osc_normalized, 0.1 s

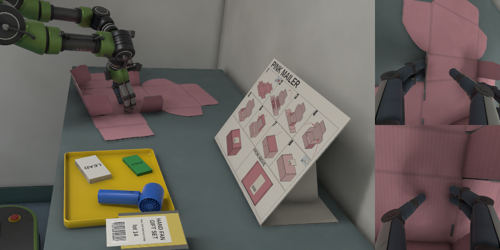R 556 -44 21, 21 2 -98, 26 -96 4, 46, tips 0 -32 146, 12 31 147, -12 31 147. L 617 162 78, 42 -35 -83, 5 -91 41, 46, tips 0 32 145, 12 -31 146, -12 -32 147. Base. Camera 294 -1364 584, 32 85 -43, 94 -32 9

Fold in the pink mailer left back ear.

[0.000, 0.000, 0.000, 0.000, 0.000, 0.000, 0.02, 0.000, 0.000, 0.000, 0.000, 0.000, 0.000, 0.000, 0.000, 0.000, -0.001, -0.089, -0.025, 0.062, 0.018, -0.041, 0.36, 0.000, -0.006, -0.006, 0.000, 0.019, -0.013, 0.000, 0.017, -0.005, 0.000, 0.000, 0.000]
